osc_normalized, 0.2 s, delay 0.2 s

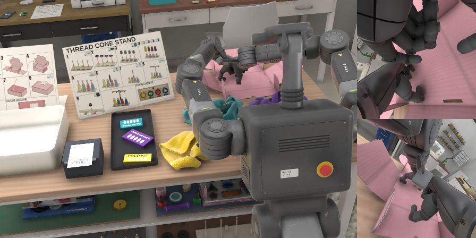R 650 33 59, 24 -2 -97, 97 -8 24, 30, tips 16 16 107, 16 78 107, 6 44 74, -10 40 66, -21 39 59. L 750 38 0, 17 4 -98, -32 95 -1, 30, tips 16 -16 107, 16 -77 108, 6 -44 74, -10 -40 66, -22 -39 60. Base. Camera -812 390 856, 83 -5 -56, -10 -99 -5

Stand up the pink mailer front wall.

[-0.069, -0.107, 0.039, -0.074, -0.027, 0.181, 0.38, 0.000, 0.000, 0.000, 0.000, 0.000, 0.000, 0.000, 0.000, 0.000, 0.000, 0.000, 0.000, 0.000, 0.000, 0.000, -0.002, -0.002, 0.003, 0.000, 0.000, 0.000, 0.38, 0.000, 0.000, 0.000, 0.000, 0.000, 0.000, 0.000, 0.000, 0.000, 0.000, 0.000, 0.000, 0.000, 0.000, 0.000, 0.000, 0.000, 0.000]
